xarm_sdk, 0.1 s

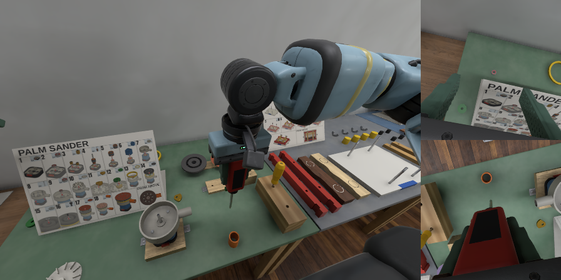R 376 -143 287, 0 -1 -100, 0 100 -1, 42. L 653 464 368, 56 0 -83, 0 -100 0, 78. Base. Head -16 36. Camera 169 -24 564, 77 -22 -59, -28 -96 0
right.set_servo_cartesian([376.1, -142.6, 286.9, -179.3, -0.3, -180.0])
right.set_gripper_position(323)
left.set_servo_cartesian([653.5, 463.7, 368.4, -179.8, -34.1, 0.0])
left.set_gripper_position(600)
base.move(0.0, 0.0, 0.0)
head.move(-16.0, 36.5)

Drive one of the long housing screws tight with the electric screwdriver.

right.set_servo_cartesian([380.5, -83.6, 290.9, -179.7, 0.4, -180.0])
right.set_gripper_position(215)
left.set_servo_cartesian([653.2, 463.8, 369.0, -179.8, -34.2, 0.0])
base.move(0.0, 0.1, 0.0)
